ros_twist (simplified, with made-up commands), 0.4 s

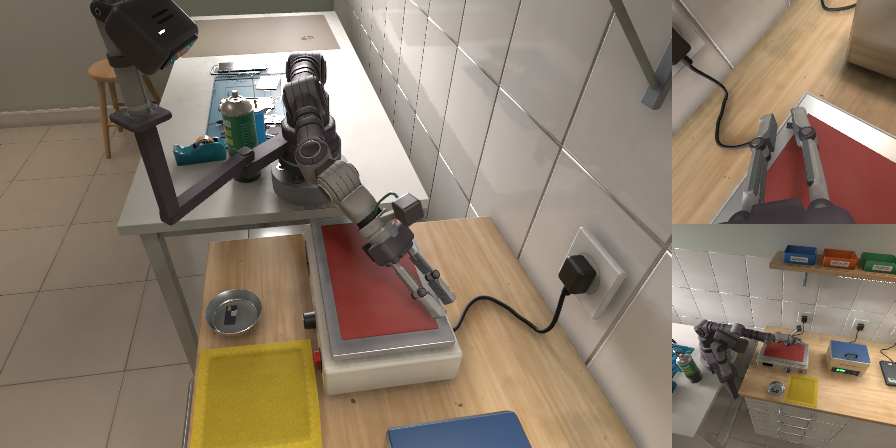R 418 -256 100, 80 1 -60, 2 -100 0, 16. Camera 528 -617 526, -45 61 -65, 80 60 0

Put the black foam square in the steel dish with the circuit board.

twist: {linear: {x: -0.001, y: -0.001, z: -0.013}, angular: {x: 0.00, y: 0.00, z: 0.00}}
gripper: {position: 0.016}
